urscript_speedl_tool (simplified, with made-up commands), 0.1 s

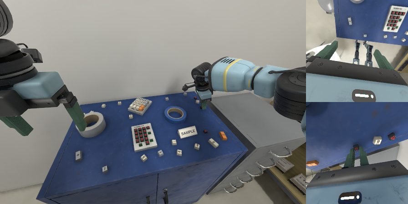R 283 408 487, 29 96 0, 2 0 100, 15. L -224 202 166, 0 100 0, 99 0 11, 110. Base. Camera 433, 0 62 79, 100 0 0

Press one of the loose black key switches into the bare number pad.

right: speedl(in_tool([0.048, -0.069, -0.153, -0.02, 0.05, -0.07]), a=5)
right: rq_move(225)
left: speedl(in_tool([0.000, 0.000, 0.000, 0.00, 0.00, 0.00]), a=5)
left: rq_move(0)
set_base([0.000, 0.000, 0.00])
